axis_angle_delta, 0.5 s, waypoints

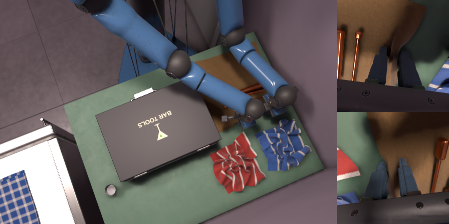R 536 175 13, -3 0 -100, -100 -1 3, 22. L 534 306 13, -3 0 -100, 100 2 -3, 22. Base. Camera 674 -210 1339, -21 8 -97, 37 93 0

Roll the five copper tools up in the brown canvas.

right position: -0.4 -0.1 -0.3; rotation: -0.35 0.92 0.18 0.7; gripper: 2.2
left position: -0.3 0.0 -0.2; rotation: -0.31 0.95 -0.02 0.4; gripper: 2.2
base: 0.0 0.0 0.0
